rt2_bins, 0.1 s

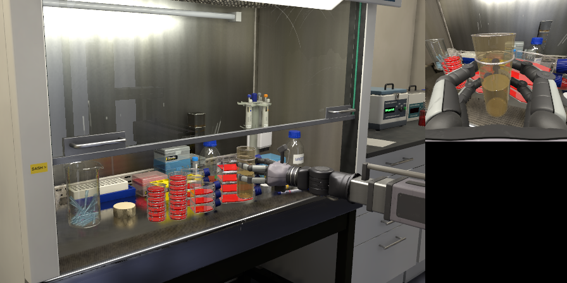R 832 109 942, 96 28 0, 28 -96 0, 48, tips 18 -33 146, 18 31 146, -18 31 146, -18 -32 146. Camera -147 1070 1296, 75 -63 -19, -64 -77 1

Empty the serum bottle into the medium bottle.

0 128 109 128 128 128 122 188 128 128 128 128 128 128 128 128 128 128 128 128
